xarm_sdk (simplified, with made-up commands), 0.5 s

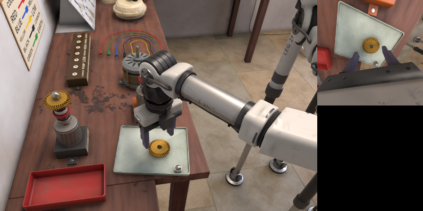R 639 -3 63, -1 0 -100, -97 -26 1, 68. Camera 785 413 609, -24 -68 -70, -95 32 1
arm.set_servo_cartesian([639.0, -3.1, 62.5, 179.7, 0.1, -75.0])
arm.set_gripper_position(524)

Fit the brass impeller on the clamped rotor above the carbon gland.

arm.set_servo_cartesian([638.9, -4.0, 44.4, 179.7, 0.1, -80.0])
